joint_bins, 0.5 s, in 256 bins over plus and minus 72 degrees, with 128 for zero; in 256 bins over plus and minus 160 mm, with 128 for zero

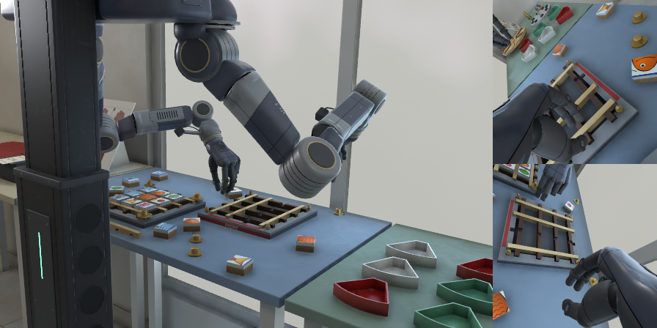R joints 76 50 -67 92 79 -89 -55, 443 -311 173, 0 0 -100, 50 87 0, 18, tips 15 30 124, 24 64 126, 7 64 125, -10 40 66, -22 39 60. L joints 31 39 -67 81 70 -81 -69, 429 29 78, 2 -2 -100, 22 98 -2, 18, tips 15 -31 124, 24 -63 125, 6 -63 125, -10 -41 61, -22 -40 55. Torso joints 651. Base. Camera -691 -883 491, 78 58 -23, 60 -80 2

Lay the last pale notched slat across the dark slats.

128 128 128 128 128 128 128 49 128 128 128 128 128 128 128 128 128 128 128 128 128 128 128 156 121 102 154 131 97 96 47 128 128 128 128 128 128 128 128 128 128 129 131 128 129 130 127 128 128 128
